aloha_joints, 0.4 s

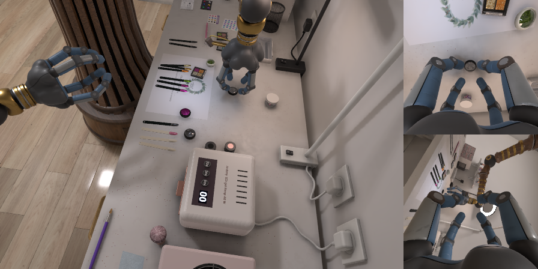R joints 87 42 -99 85 133 -83 -76, 544 -228 928, 1 100 0, 41 0 91, 50, tips 0 -35 179, 35 0 179, 0 35 179, -35 0 179. L joints 33 45 -71 81 42 -97 30, 723 159 793, 0 0 -100, -99 13 0, 49, tips 0 34 179, 34 0 178, 0 -34 179, -35 0 179. Torso joints 391. Camera 1131 -360 1442, -40 38 -84, 61 79 7
[0.582, 0.781, -1.243, 1.420, 0.731, -1.687, 0.520, 0.25, 0.000, 0.034, 0.179, 0.034, 0.000, 0.178, 0.000, -0.034, 0.179, -0.035, 0.000, 0.179, 1.516, 0.728, -1.734, 1.489, 2.322, -1.445, -1.323, 0.26, 0.000, -0.035, 0.179, 0.035, 0.000, 0.179, 0.000, 0.035, 0.179, -0.035, 0.000, 0.179, 0.391]

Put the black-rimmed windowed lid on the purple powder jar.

[0.576, 0.760, -1.250, 1.388, 0.711, -1.651, 0.508, 0.25, 0.000, 0.035, 0.179, 0.034, 0.000, 0.179, 0.000, -0.034, 0.179, -0.035, 0.000, 0.179, 1.516, 0.728, -1.734, 1.489, 2.322, -1.445, -1.323, 0.26, 0.000, -0.035, 0.179, 0.035, 0.000, 0.179, 0.000, 0.035, 0.179, -0.034, 0.000, 0.179, 0.391]
